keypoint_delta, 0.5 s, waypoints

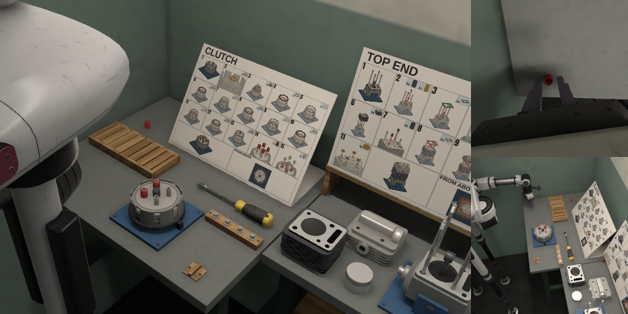R -415 803 1020, 0 100 0, 93 0 -38, 30. Base. Camera 1643, 4 59 80, 100 -6 0

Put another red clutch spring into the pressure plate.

R497518499502499501501499500 B500500500
